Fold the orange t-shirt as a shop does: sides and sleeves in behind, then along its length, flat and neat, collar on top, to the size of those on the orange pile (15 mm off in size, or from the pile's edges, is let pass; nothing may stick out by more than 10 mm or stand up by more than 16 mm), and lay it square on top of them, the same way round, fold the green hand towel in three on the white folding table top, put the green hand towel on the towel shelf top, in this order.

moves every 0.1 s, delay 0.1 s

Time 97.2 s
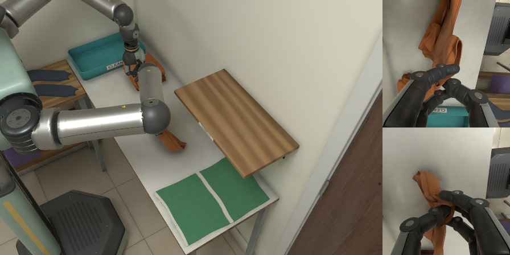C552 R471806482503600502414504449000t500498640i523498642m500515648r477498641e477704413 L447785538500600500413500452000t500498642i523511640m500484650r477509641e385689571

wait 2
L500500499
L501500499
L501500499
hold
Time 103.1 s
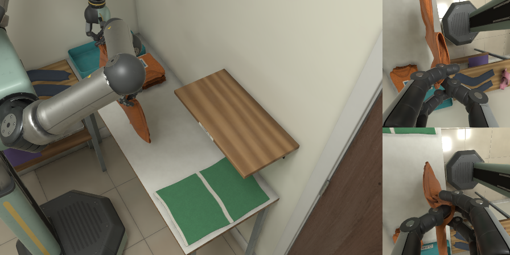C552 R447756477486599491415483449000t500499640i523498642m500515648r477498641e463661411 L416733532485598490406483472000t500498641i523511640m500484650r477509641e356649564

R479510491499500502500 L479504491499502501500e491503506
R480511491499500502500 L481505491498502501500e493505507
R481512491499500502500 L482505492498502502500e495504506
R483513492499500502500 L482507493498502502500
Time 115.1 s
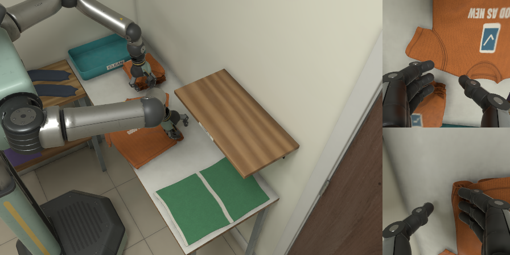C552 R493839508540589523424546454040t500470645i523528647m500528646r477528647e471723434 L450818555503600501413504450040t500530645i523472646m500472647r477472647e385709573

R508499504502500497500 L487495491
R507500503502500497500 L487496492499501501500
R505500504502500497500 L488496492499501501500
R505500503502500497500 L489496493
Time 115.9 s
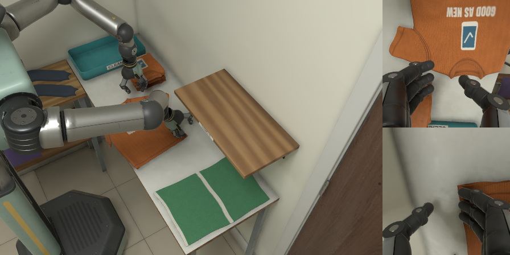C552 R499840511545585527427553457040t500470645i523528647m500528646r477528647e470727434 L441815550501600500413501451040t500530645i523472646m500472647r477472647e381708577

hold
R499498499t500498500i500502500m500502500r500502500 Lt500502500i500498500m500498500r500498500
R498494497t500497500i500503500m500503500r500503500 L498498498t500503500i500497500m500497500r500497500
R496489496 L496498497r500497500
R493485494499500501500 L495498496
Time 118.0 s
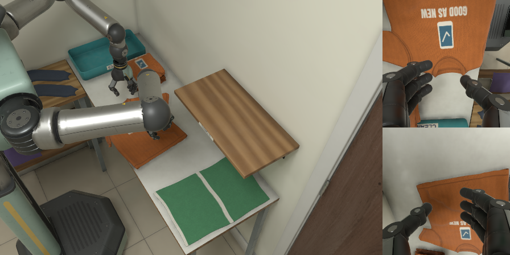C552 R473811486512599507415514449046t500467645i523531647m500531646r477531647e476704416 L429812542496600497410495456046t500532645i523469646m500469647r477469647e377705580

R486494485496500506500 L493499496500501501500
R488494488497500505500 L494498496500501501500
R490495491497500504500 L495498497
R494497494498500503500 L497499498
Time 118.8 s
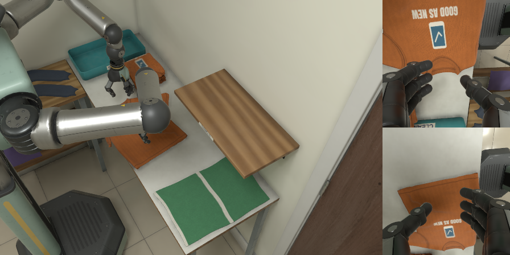C552 R466808478500600500414500449046t500467645i523531647m500531646r477531647e476703413 L426811540494600496409493458046t500532645i523469646m500469647r477469647e376705580

R501502512 L506502506500498499500
R501503517499499498500 L508503508501497499500
R502505519499498498500 L509504509501496498500
R503507521499498498500 L510506511501496498500
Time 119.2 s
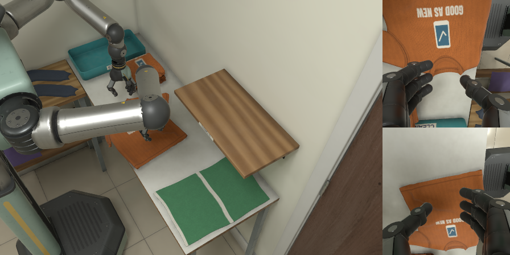C552 R467809481501600500414501449045t500468645i523530647m500530646r477530647e476703418 L428812542495600496410494456045t500532645i523470646m500470647r477470647e377706580

R504508522499499497500 L511507511501496498500
R506509521499498497500 L512508511502495498500
R507511520499498497500 L511509511502495498500
R508513518499498497500 L511511510502496498500
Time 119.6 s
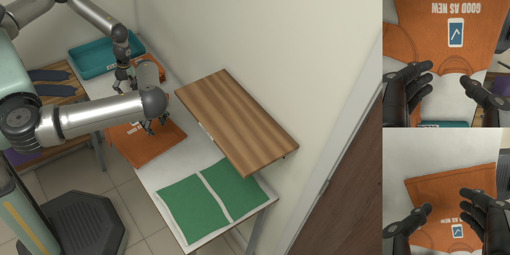C552 R469813492505600497416503446044t500468645i523530647m500530646r477530647e474706429 L434816548498600498414497450044t500532645i523470646m500470647r477470647e378708579

R509514515 L510512509501496498500
R511515514499499499500 L509513509501496498500
R511517512499498500500 L508514508
R511517511499498501500 L508515507501498499500e509507493
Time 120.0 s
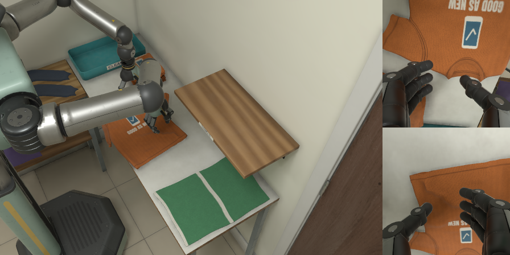C552 R473820500507600495417503444044t500468645i523530647m500530646r477530647e470710439 L439821552500600499417500444044t500532645i523470646m500470647r477470647e379712578

R510518509499499501500 L507515506501498499500
R509518507499499501500 L505514505501498499500
R508517506499499501500 L504514504501498499500
R507513505499499501500 L504511503
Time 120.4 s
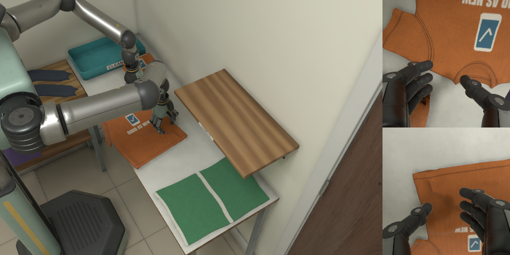C552 R478828504505600493419501442044t500468645i523530647m500530646r477530647e467716446 L442829555501600500419501442044t500532645i523470646m500470647r477470647e382716576

R505511503 L502509502500499499500
R503506501 L501505501
R500501499
hold
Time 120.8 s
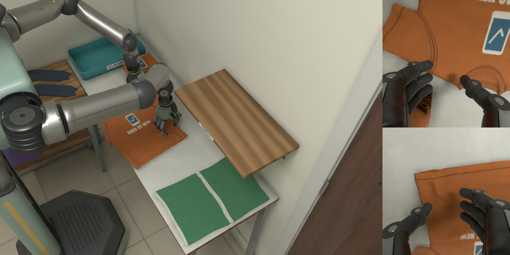C552 R481833506504600492419499441044t500468645i523530647m500530646r477530647e464720450 L443833557502600500420502441044t500532645i523470646m500470647r477470647e383719575

hold
hold
L499499499
R500501499 L499500499
R500505499 L500503499
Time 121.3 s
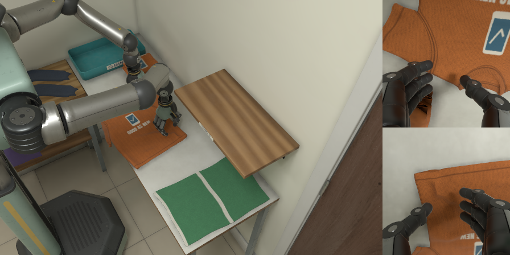C552 R481833506504600493419499441044t500468645i523530647m500530646r477530647e464720450 L444833557502600501420502441044t500532645i523470646m500470647r477470647e383719575

R500508498500500501500 L500507499e502511497
R500511498499500502500 L500510499e500515497
R500512499 L500511500
R500512499500500501500 L500511500
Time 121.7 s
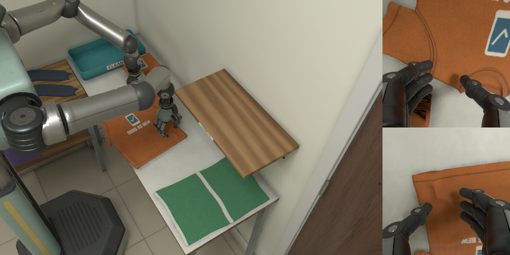C552 R481836506503600492419498441044t500468645i523530647m500530646r477530647e462723451 L444835556502600500420502441044t500532645i523470646m500470647r477470647e383722574

R501511499500500501500 L500510499
R501509499500500501500 L500508499
R500506498 L500505499
R499502498
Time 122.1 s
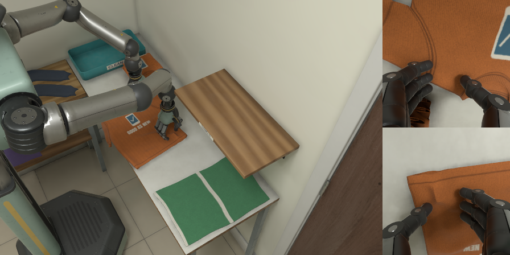C552 R481842506501600491419496441044t500468645i523530647m500530646r477530647e460727454 L444841557502600500420502441044t500532645i523470646m500470647r477470647e383726573

hold
hold
hold
L499500499
R500501498 L499501499
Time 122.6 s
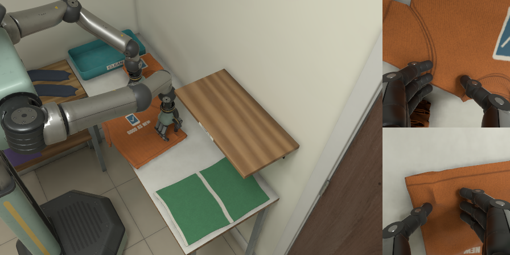C552 R481843506501600491419496441044t500468645i523530647m500530646r477530647e460728454 L444841557503600501420502441044t500532645i523470646m500470647r477470647e384726573

R500502498 L499501499
R499502499 L500502499
R499502499 L500502499
R499503498 L499502499
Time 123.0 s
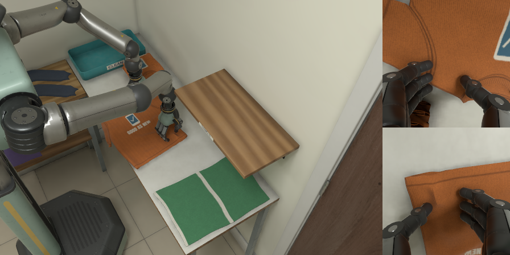C552 R482844506501600491419496441044t500468645i523530647m500530646r477530647e459729454 L444842557503600500420502441044t500532645i523470646m500470647r477470647e384727572

hold
R499502499
hold
hold
hold
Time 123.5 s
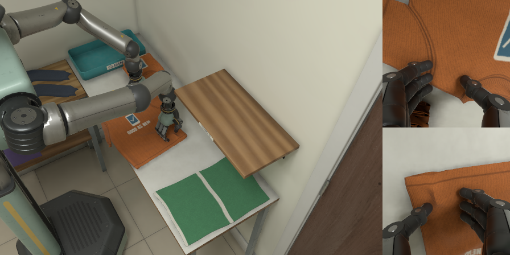C552 R482844506501600492419496441044t500468645i523530647m500530646r477530646e459729454 L444842557502600500420502441044t500531645i523470646m500470647r477470647e384727572

hold
Rt500503500i500496500m500497500r500497500 Lt500497500i500503500m500503500r500504500
Rt500505500i500494500m500495500r500495500 Lt500495500i500504500m500505500r500505500
Li500504500m500505500r500505500
Rt500505500i500494500m500495500r500495500 Li500504500m500505500r500505500
Rt500504500i500494500m500496500r500495500 Lt500496500i500504500m500505500r500505500
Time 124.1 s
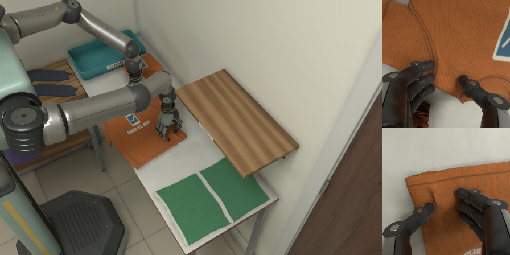C552 R482844506501600492419496441036t500472645i523525647m500526646r477528646e459729454 L444842557502600500420502441037t500529645i523474646m500474647r477475647e384727572

Rt500504500i500494499m500496500 Lt500496500i500504500m500505500r500505500
Rt500504500i500494499m500496500r500495500 Lt500496500i500504500m500505500r500505500
R499502498t500504500i500495500m500496500 Lt500496500i500504500m500505500r500505500
Rt500504500i500496500m500496500r500496500 Lt500496500i500504500m500505500r500505500
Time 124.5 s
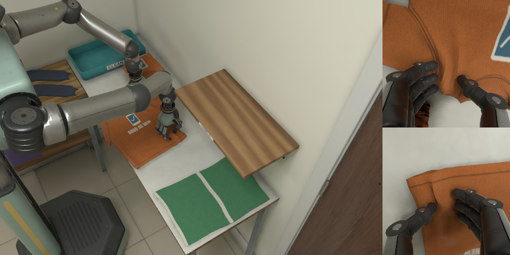C552 R482844506501600492419496441028t500475645i523518646m500521646r477525646e459729454 L444842557502600500420502441029t500526645i523478646m500479647r477480647e384727572

Rt500504500i500496500m500496500r500496500 Lt500496500i500504500m500505500r500505500
Rt500504500i500495500m500496500r500496500 Lt500496500i500504500m500505500r500505500
Rt500504500m500496500r500496500 L499502500t500496500i500504500m500505500r500505500
Rt500504500i500495500m500495500r500496500 Lt500496500i500504500m500505500r500506500
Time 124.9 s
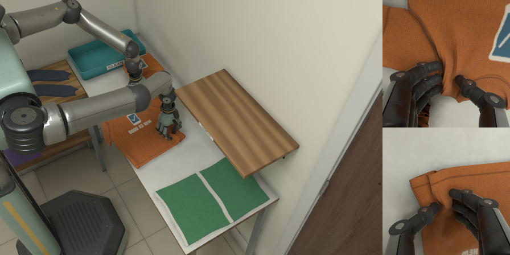C552 R482844506501600492419496441019t500480644i523512646m500516646r477521646e459729454 L444842557502600500420502441019t500522644i523483646m500486647r477486647e384727572

R499502499t500504500i500495500m500495500 Lt500496501i500504501m500505500r500506500
Rt500504500i500495500m500495500r500496500 Li500504501m500505500r500506500
R499503499t500504501i500495500m500495500r500497501 Lt500496501i500505500m500505500r500506500
Rt500504501i500495500m500495500r500497501 Lt500495500i500506500m500505500r500506500
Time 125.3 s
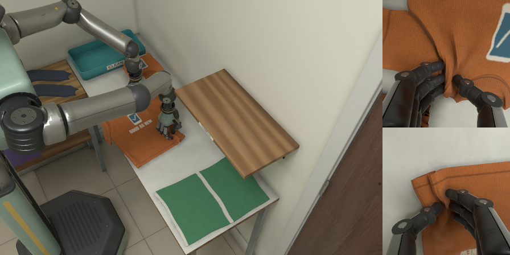C552 R482844506501600492419496441011t500484644i523508647m500512647r477518646e459729454 L444842557502600500420502441011t500519645i523487647m500490647r477492647e384727572

Rt500504500i500495500m500495500r500497501 Lt500495500i500506500m500505500r500506500
R499502498t500505500i500495500m500495500r500496501 Lt500495500i500506500m500505500
Rt500506500m500494500r500496501 L500502499t500495500i500506500m500506500
Rm500494500r500495500 Lt500500499i500506499
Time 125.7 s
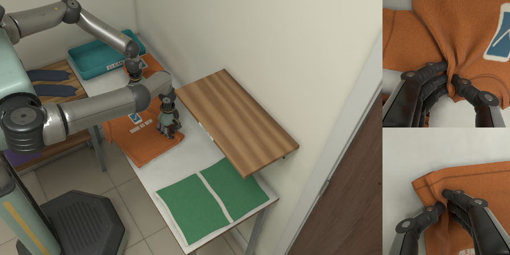C552 R481844506501600492419496441002t500488645i523502647m500507647r477515647e459729454 L444842557503600500420502441003t500515645i523494647m500495647r477499647e384727572

Rt500502499m500493499r500495500 Lt500493497i500504498m500505498r500504498
Rm500497499r500494500 L499502499t500483493i500508496m500510495r500508496
Rr500495500 Lt500474487i500511494m500514493r500512493
R499502499m500498498r500494500 L499502499t500473486i500511494m500516492r500511494
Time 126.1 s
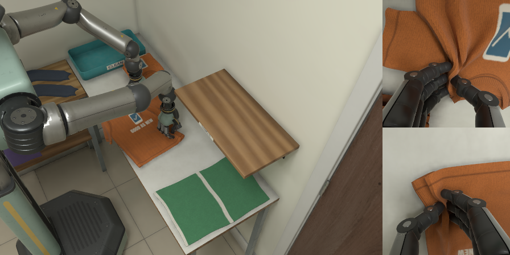C552 R481843506501600491419496441001t500488646i523500647m500506648r477510647e459729454 L444842557503600500420502441001t500514645i523500645m500496647r477504645e384727572

Rr500495500
Rt500502499r500495500
Rr500495500
Rr500499500 Li500504498
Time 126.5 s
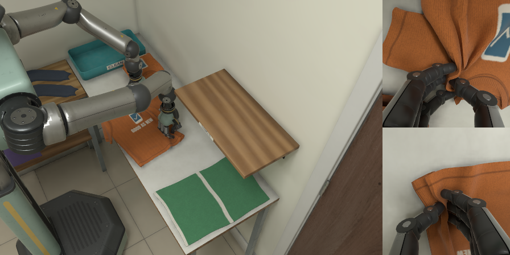C552 R481843506501600492419496441001t500488645i523500647m500507647r477505647e459729454 L444842557503600501420502441001t500512645i523505642m500494647r477512640e384727572

Rt500511495i500495497m500493497r500496498
Rt500520490i500490495m500488495r500491496
Rt500526485i500487493m500484492r500488494 L499503500
R500502499 L499502500
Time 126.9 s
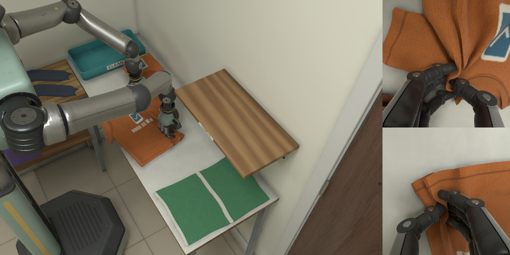C552 R481844506501600492419496441000t500490644i523494644m500507647r477500645e459729454 L444842557503600501420502441001t500512645i523505643m500494647r477512640e384727572

R499502498i500495497
R499502498
Rr500495497
R499502498
hold
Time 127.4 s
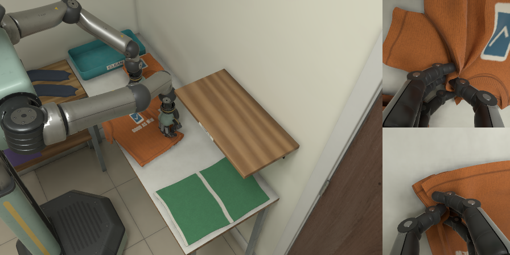C552 R482844506501600492419496441000t500492644i523488640m500509647r477496643e459729454 L444842557503600500420503441001t500512645i523505643m500494647r477512640e384727572

hold
R499503498
hold
R499502498
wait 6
R498499497 L498500499
R497496497 L497498499
R497492497501500499500t500522487 L497495498500500501500
R496489496 L496492498
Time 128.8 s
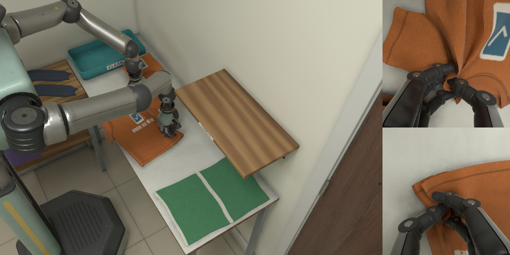C552 R481843506501600491419496441000t500493643i523488640m500510648r477496643e460728453 L444842556503600500420502441000t500510644i523505642m500492648r477512640e383727573

R496488495501500499500 L495490497500501501500
R495487495501500499500 L495489498500501502500
R494487495501501499500 L495489497
R494487495501501499500 L494489496
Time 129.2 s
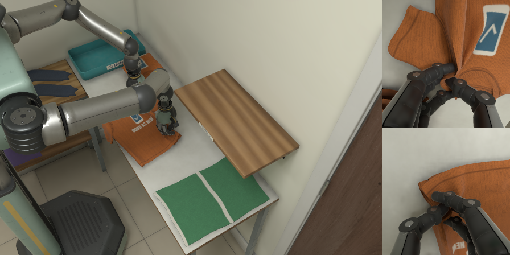C552 R479838504503600493419498441000t500495643i523487640m500511648r477496643e464724449 L442838556500600500419501441000t500507643i523505643m500491649r477513640e383724574

R492487495 L492488496t500481489
R491487494501501500500 L492487496500501500500
R490486493 L491486495
R489486493 L490486494500501500500
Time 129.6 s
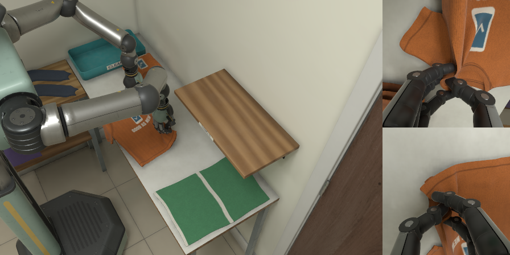C552 R476832502504600494418500442000t500495643i523487640m500511648r477496643e467720444 L439833554500600500419501442000t500507643i523505643m500491649r477513640e380722576

R488486493500501501500 L489486494
R487486492 L489486494500501501500e495490504
R486486492500501500500 L488486494e495490504
R486487492501501500500 L488486493500501500500e496492504
